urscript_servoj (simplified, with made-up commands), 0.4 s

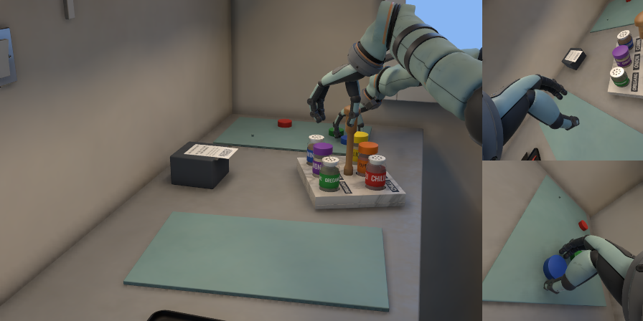R joints 86 88 -78 92 85 -66 77, 614 -440 28, 0 0 -100, 92 -39 0, 58, tips 13 4 104, 20 75 105, 5 74 105. L joints 118 64 -71 97 113 -92 75, 583 119 239, 1 0 -100, -97 26 -1, 47, tips 13 -10 104, 20 -69 105, 6 -69 106. Torso joints 157. Base. Camera 452 1140 530, 28 -90 -35, -96 -29 -1
right: servoj([1.4938, 1.5298, -1.3568, 1.6137, 1.4843, -1.1484, 1.3519])
right: rq_move(72)
right: set_thumb([0.013, 0.004, 0.104])
right: set_index([0.020, 0.075, 0.105])
right: set_middle([0.005, 0.074, 0.105])
left: servoj([2.0534, 1.1206, -1.2344, 1.6912, 1.9757, -1.6018, 1.3014])
left: rq_move(107)
left: set_thumb([0.013, -0.010, 0.104])
left: set_index([0.020, -0.069, 0.105])
left: set_middle([0.006, -0.069, 0.106])
set_torso([0.157])
set_base([0.000, 0.000, 0.0000])

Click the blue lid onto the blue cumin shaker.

right: servoj([1.4891, 1.5273, -1.3579, 1.6129, 1.4771, -1.1430, 1.3545])
right: rq_move(112)
right: set_thumb([0.013, 0.013, 0.104])
right: set_index([0.020, 0.066, 0.105])
right: set_middle([0.005, 0.066, 0.105])
left: set_index([0.020, -0.068, 0.105])
left: set_middle([0.006, -0.070, 0.106])
set_base([0.000, 0.000, 0.0002])
